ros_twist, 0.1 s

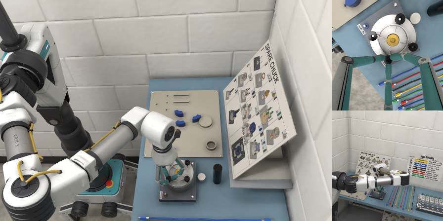R 481 -303 85, 0 -1 -100, 50 -87 1, 14, tips 0 -13 198, 12 6 199, -10 9 199. Base. Camera 591 -821 1073, -10 64 -76, 99 5 -9

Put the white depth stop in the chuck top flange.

twist: {linear: {x: 0.000, y: 0.000, z: 0.000}, angular: {x: 0.00, y: -0.01, z: -0.07}}
gripper: {position: 0.020}
thumb: {thumb_x: 0.000, thumb_y: 0.000, thumb_z: 0.000}
index: {index_x: -0.005, index_y: 0.018, index_z: -0.008}
middle: {middle_x: -0.007, middle_y: -0.017, middle_z: 0.000}
cmd_vel: {linear: {x: 0.000, y: 0.000}, angular: {z: 0.00}}
